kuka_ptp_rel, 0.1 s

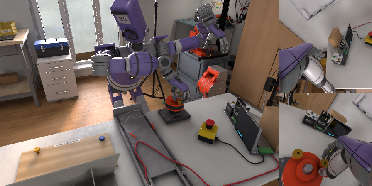R joints 141 22 -97 110 76 -59 50, 493 79 135, 0 -2 -100, 72 69 -1, 29, tips 16 25 125, 24 68 125, 6 69 125, -10 40 65. L joints 153 82 -63 119 89 -115 51, 380 372 335, 0 0 -100, -94 -34 0, 96, tips 15 12 123, 21 -106 124, 4 -106 125, -13 -107 122. Torso joints 295. Base. Camera 1212 -469 688, -79 35 -50, 41 91 -1

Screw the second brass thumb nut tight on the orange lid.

R: PTP_REL {A1 -1.88, A2 0.23, A3 1.34, A4 -3.24, A5 7.80, A6 1.10, A7 -15.85}
R: GRIP(28.7)
L: PTP_REL {A1 -0.16, A2 0.18, A3 -0.09, A4 0.20, A5 -0.01, A6 0.20, A7 0.04}
SET_torso({t1 1.3})
